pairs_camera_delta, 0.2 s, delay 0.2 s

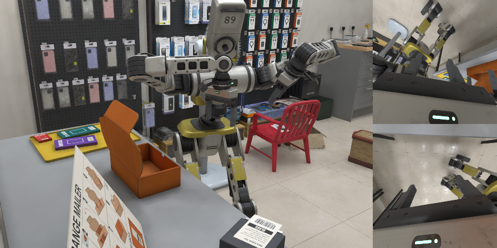R 124 -16 1248, 0 94 34, -73 -24 65, 100. L 347 -104 1326, -34 69 64, -61 37 -71, 60. Base. Camera 602, 1 -94 -34

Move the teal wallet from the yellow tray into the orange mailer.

R: position x=+0 y=+0 z=+0 | L: position x=+0 y=+0 z=+0 | base forward=-97 left=+5 turn_left=-5.8
